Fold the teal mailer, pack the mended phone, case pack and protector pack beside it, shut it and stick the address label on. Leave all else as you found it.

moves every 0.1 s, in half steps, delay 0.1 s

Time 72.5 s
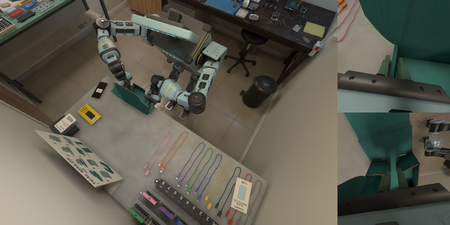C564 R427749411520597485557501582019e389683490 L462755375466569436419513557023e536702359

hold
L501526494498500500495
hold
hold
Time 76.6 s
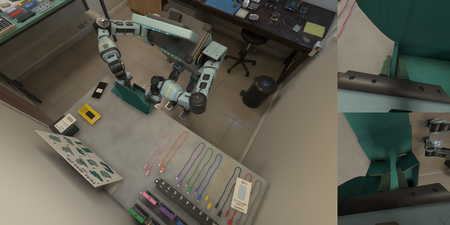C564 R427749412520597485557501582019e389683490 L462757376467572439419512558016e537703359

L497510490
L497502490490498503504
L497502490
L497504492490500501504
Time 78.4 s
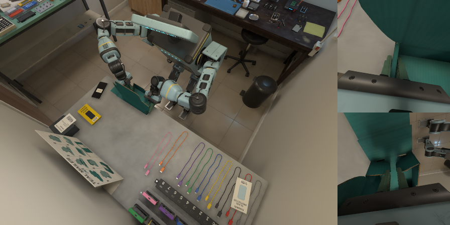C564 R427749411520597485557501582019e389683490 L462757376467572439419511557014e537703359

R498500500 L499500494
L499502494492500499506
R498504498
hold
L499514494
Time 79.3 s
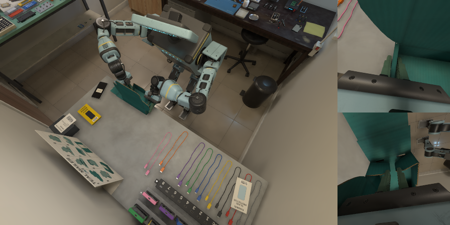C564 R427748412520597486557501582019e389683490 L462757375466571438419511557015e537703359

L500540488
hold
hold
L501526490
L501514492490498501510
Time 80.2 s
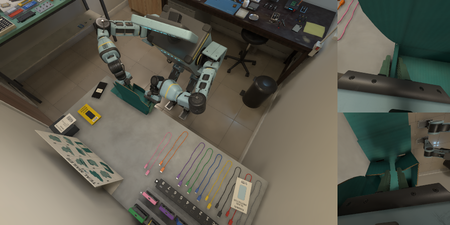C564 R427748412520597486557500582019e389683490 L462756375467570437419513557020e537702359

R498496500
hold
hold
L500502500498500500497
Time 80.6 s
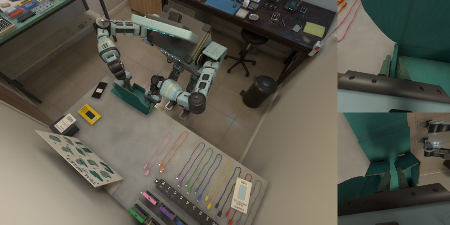C564 R427748412520597486557500582020e389683490 L462756375467569436418513556019e537702359

L500502500498500500497
L500502498498500500497
hold
L498502500500500502497
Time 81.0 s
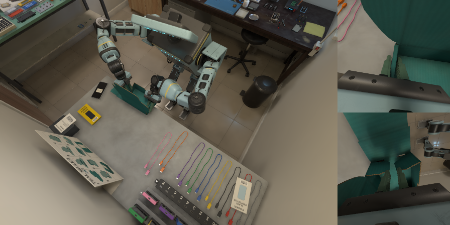C564 R427748412520597486557500582020e389683490 L462755375467569436419514556015e536702359

hold
L498502500498500500497
L498504498498500500497
L498506498498500500497
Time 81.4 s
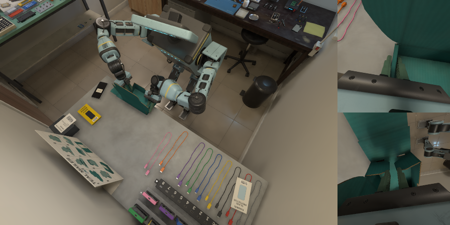C564 R427748411520597486557500582020e389683490 L462755375467569436418513556015e537702359

L498514498498500500497
L499522496498500500497
L499532494
L499538494496500497500
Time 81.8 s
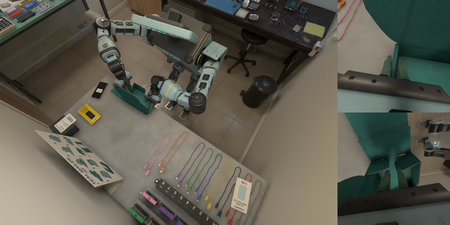C564 R427748412520597486557500582019e389683490 L462756375466570437418512556015e537703359

L501536494
hold
hold
hold
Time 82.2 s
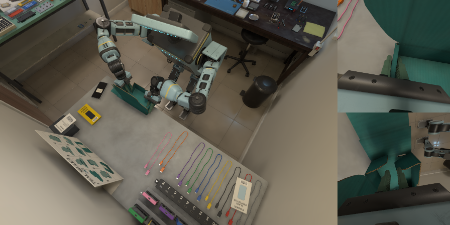C564 R427748412520597486557500582019e389683490 L461757375467571438419512557015e537703359

hold
hold
L501530494
hold
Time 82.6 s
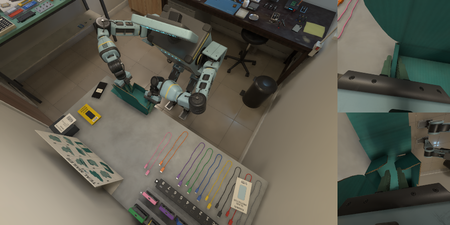C564 R427748412520597486557500582019e389683490 L461757375467571438419512557015e537703359

L501528494492500501511
L501522496
L503514496
L497496493
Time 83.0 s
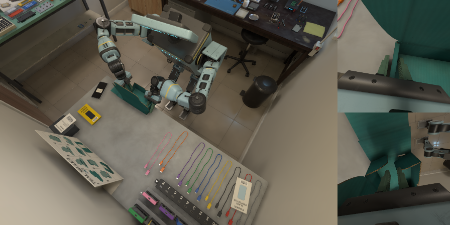C564 R427748412520597486557500582019e389683490 L462757376467571438419512557026e537703359

L497482495
L496482497
hold
L500496500
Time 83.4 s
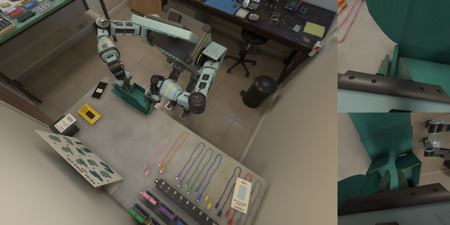C564 R427748411520597486557500582019e389683490 L462755375467569436419513556026e537702359

hold
hold
hold
L503470508514496488505
L507440519530494476500
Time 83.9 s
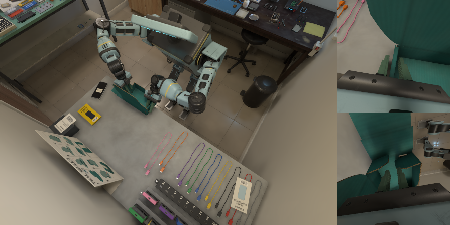C564 R427748411520597486557500582019e389683490 L462754375467569435419513556026e536701359

R500500500 L512432528541494469500
Re500500500 L516444533545494466470e490454511
L514466532541494466500e484458514
L510490528535494471500e484464514
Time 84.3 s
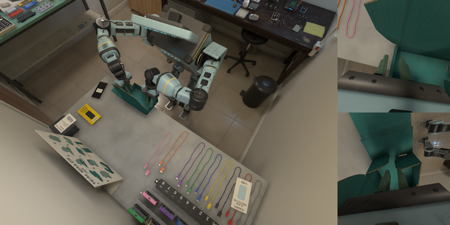C564 R427748411520597486557500582019e389683490 L464741380486589455419516557030e536692361

L506508517521496483500e491486507
L503518507e496502501
L502528498
R500496500500498502480 L500532498
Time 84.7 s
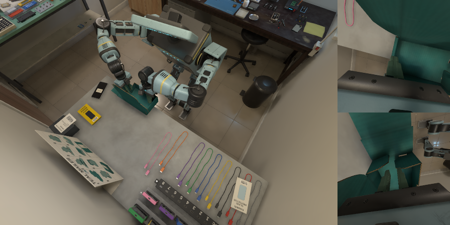C564 R427748411520597486557500582019e389683490 L466742384501596470420518557000e533688363

R493468505493488505500 L500534500
R484438514485476508500 L500530500
R471448530476462513500e488486567 L500534498
R462474543471452516500 L500530498
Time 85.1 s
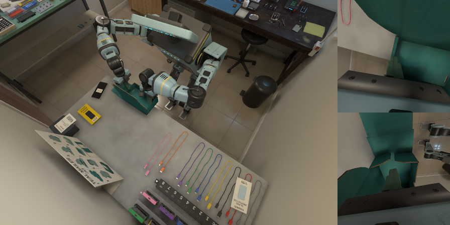C564 R425741413518597482549507587000e389681494 L465745384500595470420518557000e533690362

R456492550469448518500 L502506498
R456502552467448518500 L498482500504500501500
R458516551467448519500 L477474505513500508500
R463526547467448519500 L460484512522500515500
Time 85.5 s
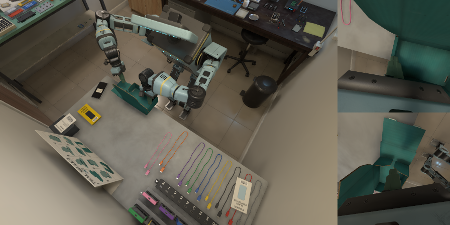C564 R416738424516593466512532594000e385685515 L465744384500596471420518557000e533690362

R463536543469448518500 L462514513528500518500
R462540541469448518500 L473536508528500518500
R464542541467446519500 L483546508528500518500
R468540542467448519500 L491550509526500518500
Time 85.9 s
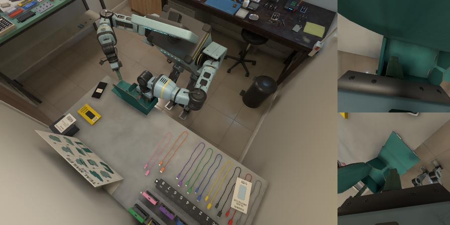C564 R408745433520585451471553580000e386697536 L458746386489599489419497558000e535696361

R468538542469452520500 L495556505514500512500
R468538538473458516500 L496560501505500505500
R471534532484472510500 L498554502
R478526525 L498540500
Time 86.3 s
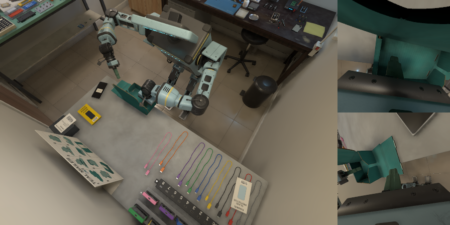C564 R402753443529576441439562550000e391705551 L456757388480598501420483557000e539706358

R490512515 L500520500
hold
hold
R498502498
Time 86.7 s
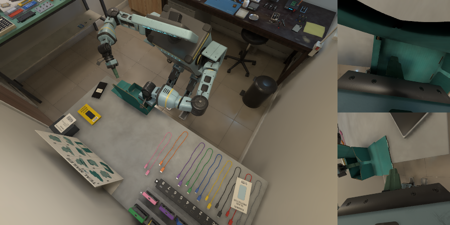C564 R399756446530575441436562545000e392706554 L456761388479598501420482557000e539708358

R500508498
R503544496
R505580493
R507576493
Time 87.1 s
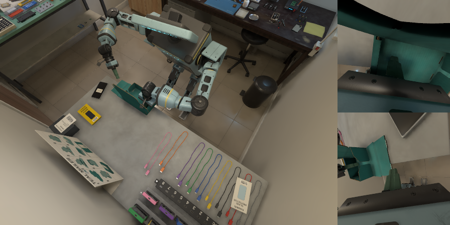C564 R399760446530575441436562546000e392706553 L456761388480598501420482557000e539708358

R509550491e490500484
R520522485
R530500476
R525480481
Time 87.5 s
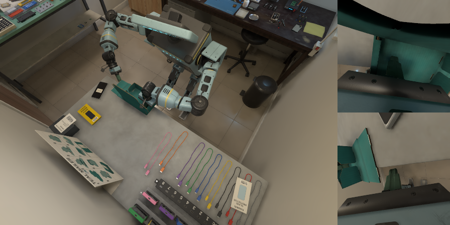C564 R402772444530575441436562545000e390707549 L456761388480598501420483557000e539708358

R516458488
R511428492
R514406490
R523404483
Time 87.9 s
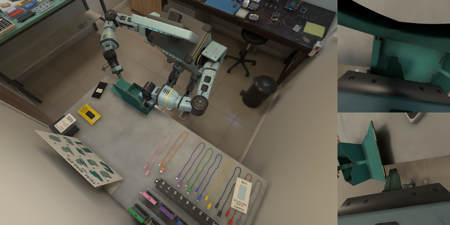C564 R406763441530575441436562546000e389706548 L456761388480598501420483557000e539708358

R534414475 L502516500
R545428468e487470466 Le500508500
R543452470 Le500498500
R507504493
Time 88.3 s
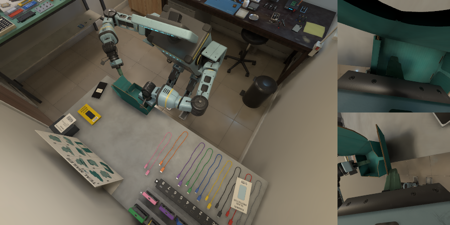C564 R413744436530575441436561546000e388701544 L456761388479598501420482557000e539708358

R465558519
R445582520
R441582500
R442558465
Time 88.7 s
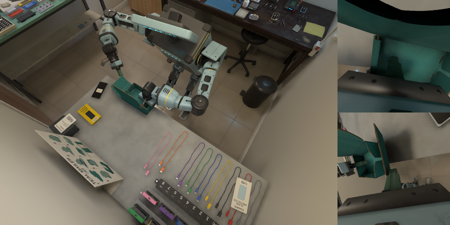C564 R409751438530575441436562546000e389703546 L456761388479598501420483557000e539707358

R445528435
R449506420e475486418
R455500423
R473500448
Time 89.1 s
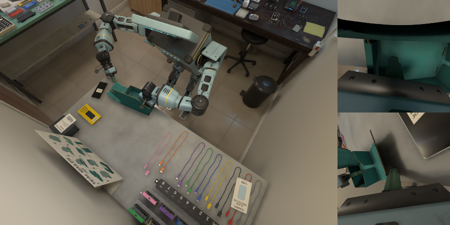C564 R397758428531575441436562545000e385703535 L456761387480598500419483557000e540707358

hold
R501504492
hold
R501504496
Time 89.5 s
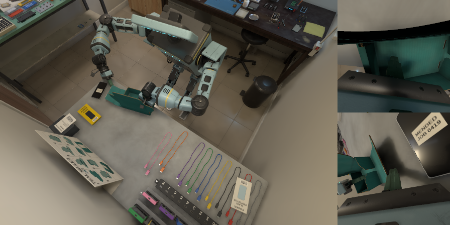C564 R393757422531575441436562546000e384702529 L456761387480598500419483557000e540707358

R488502500
R474500498500498500500
R464500473500488500500 L499516506502490500500
R461500446500478500500 L499516506504480503500
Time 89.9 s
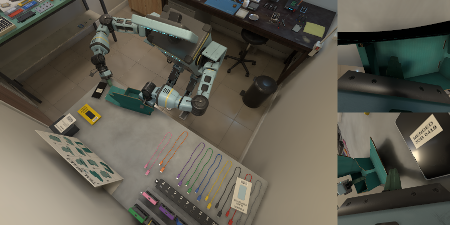C564 R391757421531575441436562545000e384702529 L456761387480598501420483557000e540707358

R472500441500478500500 L499516504504480503500
R482500455500484502500 L499516504504484501500
R487500462500486502500 L499516504502488500500
R489500464500486500500e503540450 L499516504502488502500
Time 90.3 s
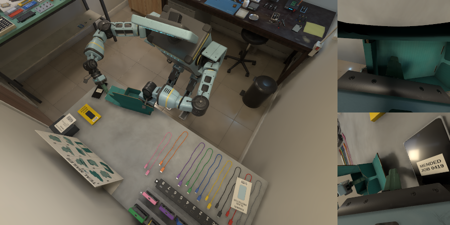C564 R385757411539575447430562535000e382704514 L456761387478598499413481545000e540707358

R492500469500488500500e506560460 L499516504502488502500
R493504479500492500500e508558473 L499516504502490500500
R495500479500494502500e510554471 L499516504502490500500
R497496475500492502500e517562464 L499516504502490500500
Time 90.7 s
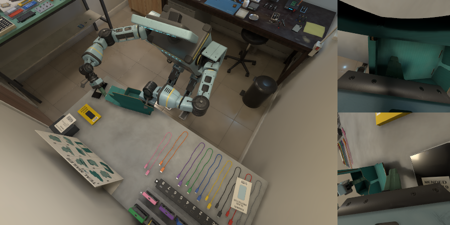C564 R383756404544575450427562528000e383714504 L456761387476597498410479538000e541707358

R495498477e523572455 L497516504502490500500
R490506488500498498500e522562463 L497516506502492500500
Re512532484
hold
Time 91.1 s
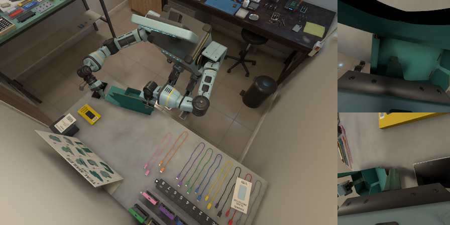C564 R382757401546575453425561526000e388728496 L457761387476597497408478532000e541708358

hold
L499516504
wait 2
R498502498
R496502497e503508494
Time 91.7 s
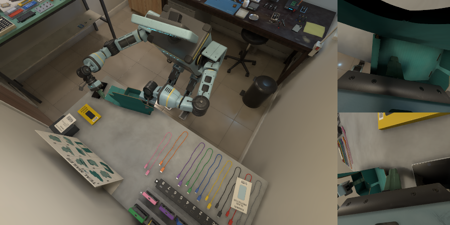C564 R382757401546575452425562526000e388729496 L456761387475597497408478531000e541708358

hold
hold
hold
R514498502494502497500
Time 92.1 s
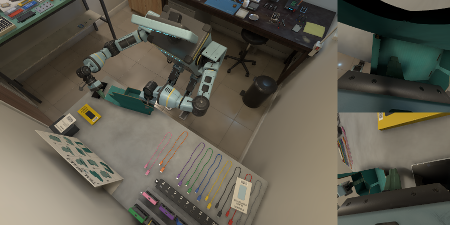C564 R382757400546575452426562526000e388730495 L456761387475597497408478531000e541708358

R530490502488504496500
R532470501494502499500
R531446494
R536438487498500498500
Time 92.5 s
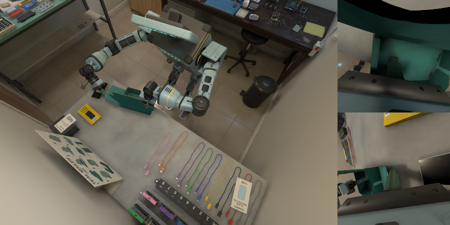C564 R387754401546572448426563524000e388731499 L456761387475597497408478531000e541708358

R545442484495504495500
R544456486491506493500
R542470486491506493524
R544486486491504493500
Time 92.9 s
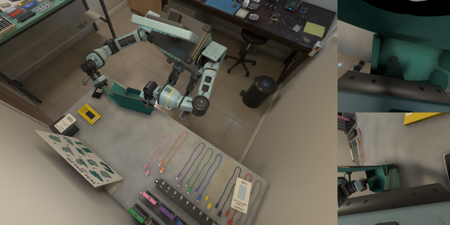C564 R396741398546569444429566524000e387729499 L456761387475597497408477531000e541708358

R547500484491504495540
R547514484494504497540
R547522484496504497540
R545526484496504497540
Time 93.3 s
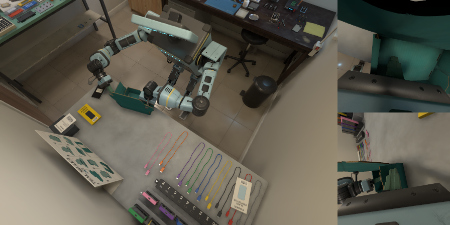C564 R406740395546564439432570522000e388732500 L456761387475597497408478531000e541708358

R536524487496502499540
R522516491498500500540
R511504495498500500530
R504502499500500500500
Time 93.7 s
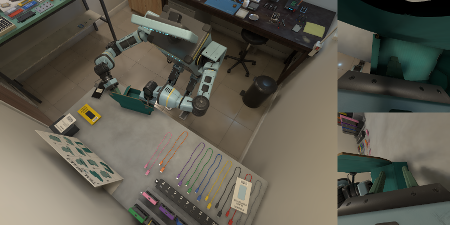C564 R413745392545562436433571522054e389736500 L456761387475597497408478531000e541708358

R502502498
R505502497502498500492
R518502490501498506500
R530506486504500513500
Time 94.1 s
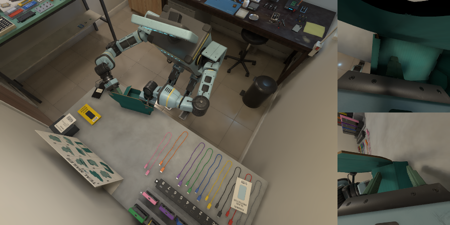C564 R414745392545562436433571522066e389736499 L456761387475597497408478531000e541708358

R526512488507500519500
R513516492510500528500
R507518495512500532500
R507520497511500536493
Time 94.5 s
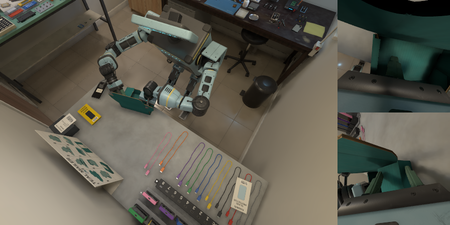C564 R418746390535571439424560525061e390733495 L456761387475597497408478531000e541708358

R504520499513500536500
R502518498513500536490
R502518498513498536500
R504516499513498534494
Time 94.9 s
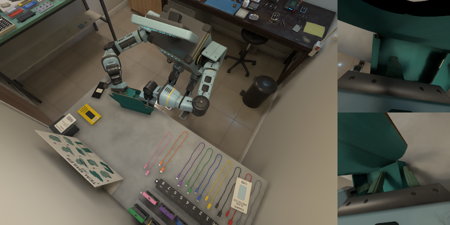C564 R418749390513583446411534530051e390728489 L456761387475597497408478531000e541708358

R502516498513500534500
R502516498511500534492
R500514498513498534500
R500514498511498534500
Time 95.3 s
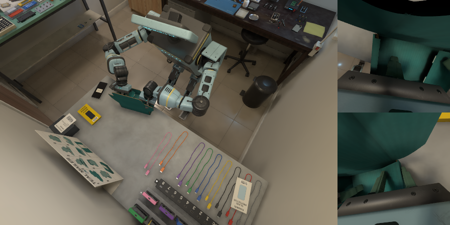C564 R418751390489588453405506532040e391724482 L456761387475597496408478531000e541708358

R496512499501498533500
R494512501492496529490
R492512503482496524500
R496512501476494515490
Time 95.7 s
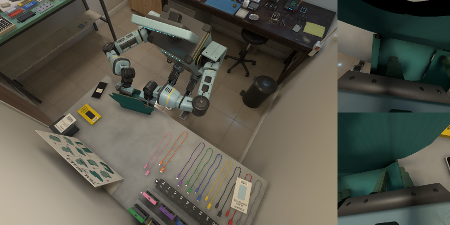C564 R416752390468583454407481531033e392721479 L456761387475597497408478531000e541708358

R495512503473494506500
R499514504476494501490
R497514504484496496490
R495514503495500491490
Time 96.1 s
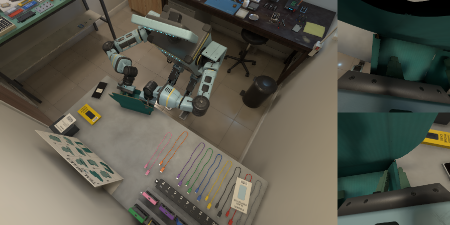C564 R415751391465569436407481530025e389724487 L456761387475597497408478531000e541708358

R495514505499502490490
R495512503499502490490
R495510503500502488490
R497510504500502488491
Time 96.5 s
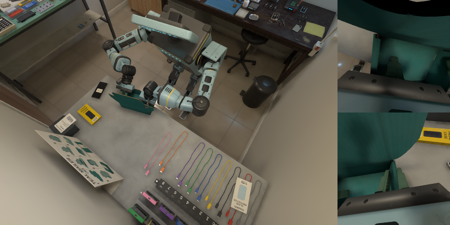C564 R415751391471568432405490530018e388726491 L456761387475597497408477531000e541708358

R498510502501502494492
R498510502504502499493
R500510502504500501493
R500510502504500503494
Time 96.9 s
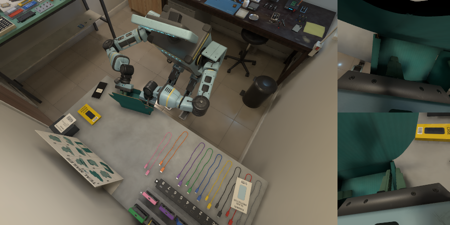C564 R414751391475568431405496531012e388726493 L456761387475597497408478532000e541708358

R500510502504500503494
hold
R500506502501500494500
R500502502500500486500
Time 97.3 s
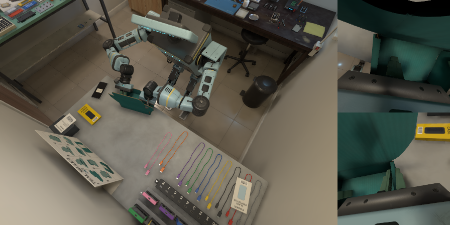C564 R414751391476568431405497531011e388726493 L456761387475597497408478531000e541708358

R502500500499500490495
R502500500501500496495
R502500500501500496495
R504500501501498496500
